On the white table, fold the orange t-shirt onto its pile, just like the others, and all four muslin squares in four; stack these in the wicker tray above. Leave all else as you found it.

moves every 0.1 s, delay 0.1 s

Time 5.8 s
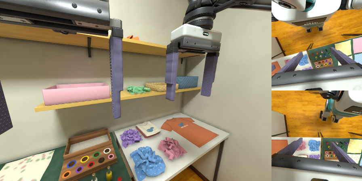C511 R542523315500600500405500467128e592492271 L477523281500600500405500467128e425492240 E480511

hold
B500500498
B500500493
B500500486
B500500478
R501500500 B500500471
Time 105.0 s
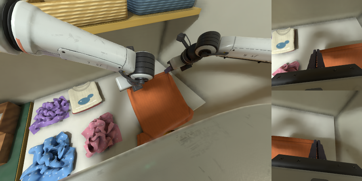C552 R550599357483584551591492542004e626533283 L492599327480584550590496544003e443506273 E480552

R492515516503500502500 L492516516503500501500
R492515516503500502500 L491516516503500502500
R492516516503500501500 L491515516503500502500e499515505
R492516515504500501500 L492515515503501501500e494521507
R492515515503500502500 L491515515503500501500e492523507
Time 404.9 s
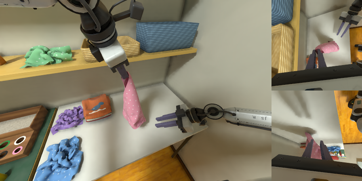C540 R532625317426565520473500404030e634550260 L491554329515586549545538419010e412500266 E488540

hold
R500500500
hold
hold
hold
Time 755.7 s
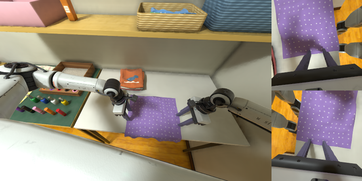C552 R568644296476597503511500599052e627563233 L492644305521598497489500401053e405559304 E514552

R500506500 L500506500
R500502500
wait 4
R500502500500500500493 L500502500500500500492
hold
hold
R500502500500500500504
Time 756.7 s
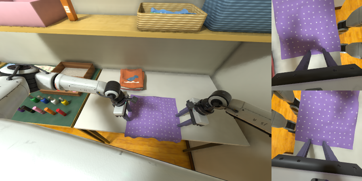C552 R568646296476597503511500599052e627564234 L492646305521598498489500401053e406560304 E514552

hold
hold
R500502500500500500494 L500502499499500500495
hold
hold
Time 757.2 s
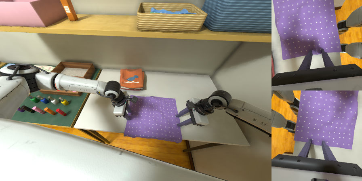C552 R568646296476597503511499599046e627564234 L492646305521598497489500401040e405560304 E514552

hold
hold
hold
R500502500500500500494 L499502500500500500493
hold
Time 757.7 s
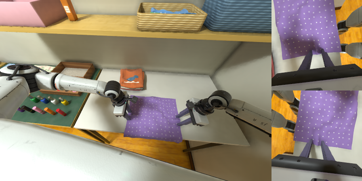C552 R568646296476597503511499599039e627564234 L492646305521598497489500401040e406560304 E514552

hold
L500502499500500501504
hold
hold
R500502499500500500505 L500502500499500500500
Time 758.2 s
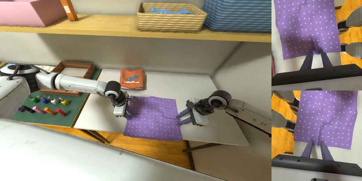C552 R568646296476597503511499599033e627564234 L492646305520598498488500401033e406560304 E514552

R500502499500500500495 L500502500499500500494
hold
hold
hold
hold
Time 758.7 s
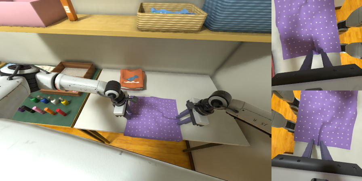C552 R568646296476597504511499599028e627564234 L492646305521598497489500401034e406560304 E514552

hold
R500502500499500500493 L499502499500500500494
hold
hold
hold
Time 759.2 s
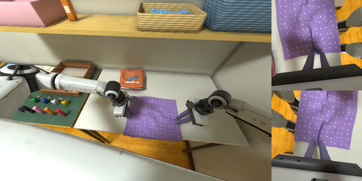C552 R568646296476597503511500599021e627564234 L492646305521598498488500401022e406560304 E514552

R500502500500500500495 L499502499499500500494
hold
hold
hold
R500502499500500500494 L499502500500500501494
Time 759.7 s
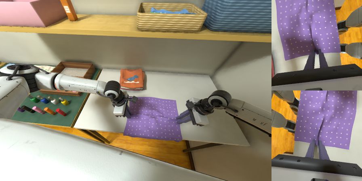C552 R568646296476597503511500599017e627564234 L492646305521598497488500401016e405560304 E514552

hold
hold
hold
R500502499499500500496 L500502500500500500497
hold
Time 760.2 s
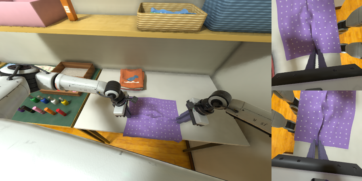C552 R568646296476597504511499599011e627564234 L492646305521598497488500401010e406560304 E514552

R500502499500500500503
hold
R500502499499500500495 L500502500500500500495
hold
hold
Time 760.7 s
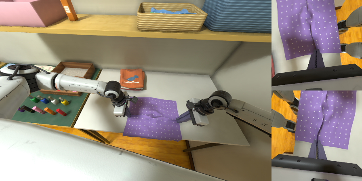C552 R569646296476597503511499599006e627564234 L492646305521598498488500401003e406560304 E514552

hold
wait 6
R500499500 L499499500
R500495501 L499494500
R500487502 L500487499500500499500
R500481502 L500481500500500498500
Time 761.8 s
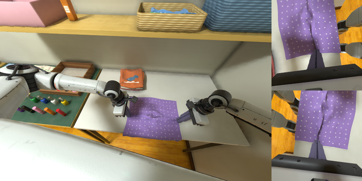C552 R568645296476597503511500599003e627564234 L492645305521598497488500401003e405560303 E514552

R500476503501500501500 L500476502
R500472504502500501500 L500472503501500499500e495484501
R501469504502500501500 L500469504502500499500
R500467504502500501500 L500468505502500499500
R500467506503500501500 L501467507502500499500
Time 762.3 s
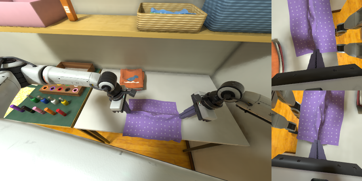C552 R569631298475597505511497599003e629559233 L492631306524597499489502401003e402553303 E514552

R500466508504500501500 L501466509503500499500
R500466510504500500500 L500466510504501499500
R500467512504500500500e501486505 L500467512504501498500
R500471514504500501500 L501471514504500498500
R501476516504500501500 L501476516504500499500
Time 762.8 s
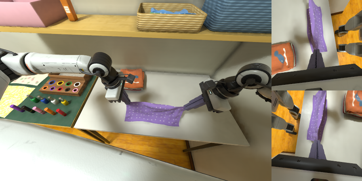C552 R569612302474596512511490599003e630553233 L492612311526596505488509401003e399545303 E514552

R501480519504500500500 L501480519504500499500
R501482523505500500500 L502482523504500499500
R502485526505500500500 L502485527505500499500e503492502
R502487528505500500500 L502488528505500499500e503493502
R502492524504500500500 L502492523504500499500e502494502
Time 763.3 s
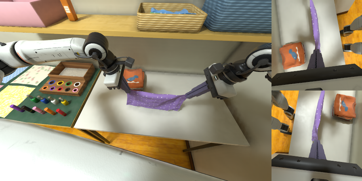C552 R569602312474595519511483598003e629549239 L493602321528595512488516402003e400541303 E514552

R501495517 L501496516e501498501
R501497508 L501498509
R501500502501500500500
hold
hold
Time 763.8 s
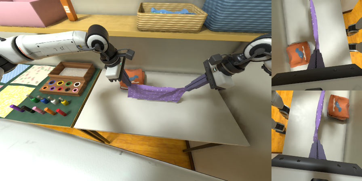C552 R570598321474594523511479597003e627549243 L494599330529594516488520403003e401539304 E514552

R500500500
hold
hold
hold
hold
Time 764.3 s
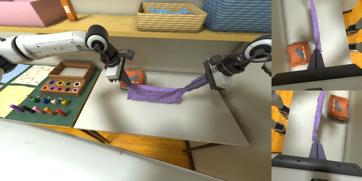C552 R570599321474594524511479597003e627549243 L494599330529594516488520403003e401539304 E514552

hold
hold
hold
hold
hold
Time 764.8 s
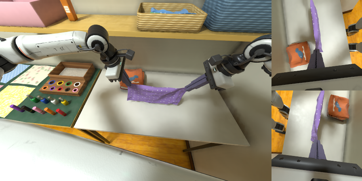C552 R570599321474594524511479597003e627549243 L494599330529594516488520403003e401539304 E514552

hold
hold
hold
hold
hold
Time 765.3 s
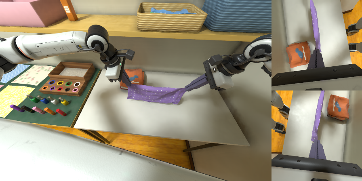C552 R570599321474594524511479597003e627549243 L494599330529594516488520403003e401539304 E514552

hold
hold
hold
hold
hold
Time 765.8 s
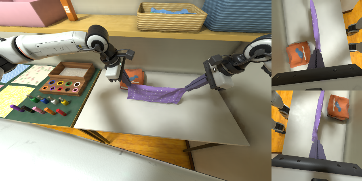C552 R570599321474594524511479597003e627549243 L494599330529594516488520403003e401539304 E514552

hold
hold
hold
hold
hold
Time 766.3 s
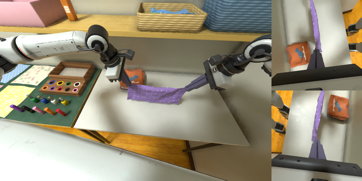C552 R570599321474594524511479597003e627549243 L494599330529594516488520403003e401539304 E514552

hold
hold
R501501508501500500500 L501501508502500499500
R502502517503500500500 L501502517504500499500
R502504523505500500500 L502504523505500499500
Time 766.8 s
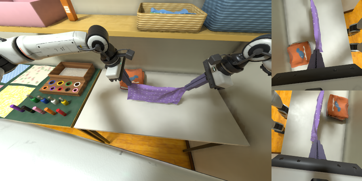C552 R570599323474593524511478597003e626549243 L494599332530594517488521403003e401540304 E514552

R502505525507500499500 L503506525506500500500
R502507521507500499500 L502507521507500500500
R501509514507500500500 L501509514507500499500
R500511505505500500500 L500511505505500499500
R500513498 L500513498
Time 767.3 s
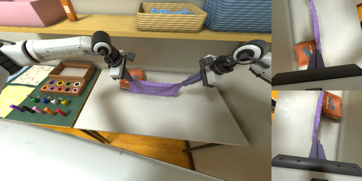C552 R572603334474590535511467594003e625552246 L495603343531591528489532406003e402542305 E514552

R500515493501500500500 L499516493
R499517489 L498517489
R498515485 L498514484
R498511481499500500500 L499511481499500500500
R498509477498500500500 L498509477498500500500
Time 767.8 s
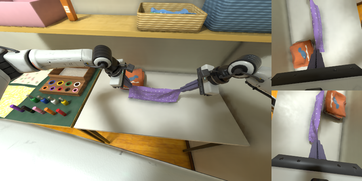C552 R571611328475590536511466593003e627555241 L494611337531591529489533406003e400546303 E514552

R497509474497500500500 L497508474498500500500
R497510473497500500500 L497510473498500501500e495502497
R498512474497500500500 L497512475497500501500e497501498
R498513476497500500500 L498513476497500501500
R497515476 L498515476498500501500
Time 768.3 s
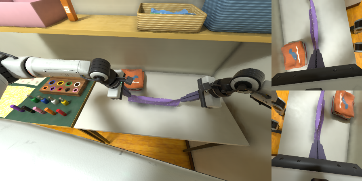C552 R570617314475591532511470595003e630556232 L493617323530592525489529405003e398548302 E514552

R498517477498500499500 L497516476498500501500
R498518478497500499500 L497517478498500501500
R498519480 L498520479498500501500
R497521481498500501500 L498521480498500501500
R498521481498500501500 L498521481498500500500
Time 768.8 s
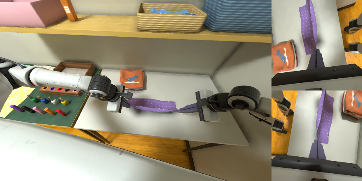C552 R568626303476593529511473596003e632558226 L491626312529593522488526404003e398553301 E514552

R499520483498500500500 L498520483498500500500
R499519485498500499500 L498519484498500501500
R499519486498500499500 L499518485498500501500
R499518487498501499500 L499518487498499501500
R498517488 L498517489e503507500
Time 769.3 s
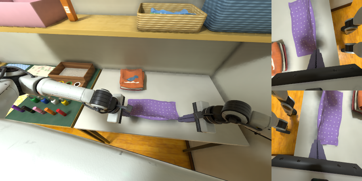C552 R567638293476594525511477597003e632560221 L490638302527594518488522403003e399559299 E514552

R498513491499500500500e500501499 L499513492499500500500
R500508495499500500500 L500508494
R501504498 L499504497499500501500
hold
hold
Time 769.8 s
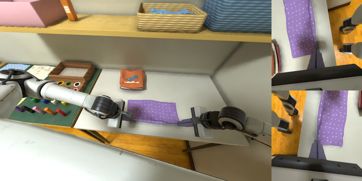C552 R567643290477594523511479597003e632561220 L490643299526595517488520403003e400562299 E514552

hold
hold
R500495502 L501495502
R500489504 L501490504
R500483506 L501484506
R501479508 L501479508
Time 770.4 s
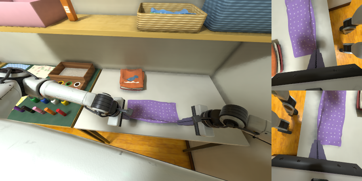C552 R567641291476594523511479597003e632560221 L490641300526595517489520403003e400561300 E514552

R501477509499500500500 L501476510
R501475511 L501475510499500500500
R501473512499500501500 L501474512
R501471513499500501500 L501472513498500499500
R501471513498499501500 L502470513
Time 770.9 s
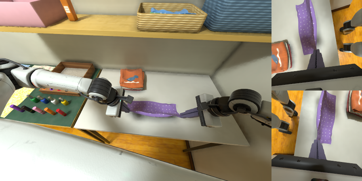C552 R567626297476594522512480597003e632557224 L491626306526595516488519403003e399554301 E514552

R501470513 L503470513499500499500e501482503
R501470513499500500500 L502471514498500500500
R501471513498500500500 L501471513
R501472513 L502472512498500500500
R500473512499500501500 L502473512
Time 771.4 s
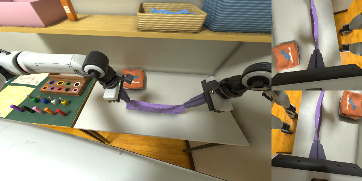C552 R568609304475595519511483598003e631553231 L492609313527595513489516402003e398545302 E514552

R500473512498500501500 L503473512499501500500
R500474511498500500500e495488516 L503474511499500500500
R500479509 L502479509498500500500
R500486506 L501486506
R500493503 L500493503
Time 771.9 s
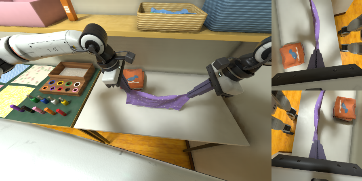C552 R568596310474595517511485598003e629548239 L493596319527596510488513402003e400539304 E514552

R500498501 L500498501
hold
hold
hold
R500500500499500500500
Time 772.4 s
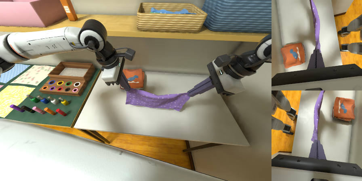C552 R568595310474595517511485598003e629547239 L493595319527596510488513402003e400538304 E514552

hold
hold
hold
hold
hold
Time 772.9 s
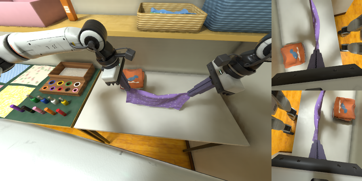C552 R568595310474595516511486598003e628547240 L493595319527596510488513402003e400538304 E514552

hold
hold
hold
hold
hold
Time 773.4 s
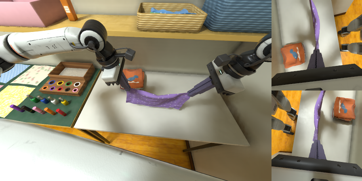C552 R568595310474595516511486598003e628547240 L493595319527596510488513402003e400538304 E514552

hold
hold
hold
hold
hold
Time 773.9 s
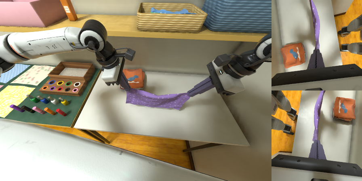C552 R568595310474595516511486598003e628547240 L493595319527596510488513402003e400538304 E514552

hold
hold
hold
R501501507501500500500 L500501507501500500500
R503502514503500500500 L501503514502500499500
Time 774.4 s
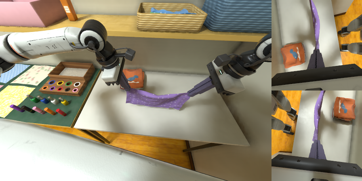C552 R568595311474595517511486598003e628547240 L493595319527596510488514402003e400538304 E514552

R504504520504500500500 L501505520504500499500
R504505523505500501500 L500506524505500499500
R504507524505500501500 L501506524505500499500
R503507524506500500500 L502507523505500498500e501502500
R503508523506500499500 L502508523506500499500e502500501
